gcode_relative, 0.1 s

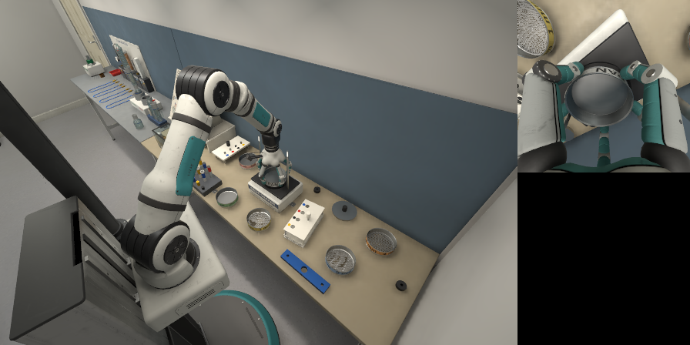R 552 271 922, 0 0 -100, 98 21 0, 101, tips 0 -59 147, 49 -16 146, 32 43 146, -36 51 147, -63 -22 146. Base. Camera 139 -397 1696, 33 64 -69, 85 -53 -9

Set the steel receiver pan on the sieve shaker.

G91 G1 X-0.4 Y0.0 Z1.0 A0.0 B0.0 C0.0 S101.8
M100 (thumb) 0.0 -1.3 0.1
M100 (index) 1.4 -0.4 0.3
M100 (middle) 1.0 1.4 0.3
M100 (little) -1.8 -0.5 -0.1
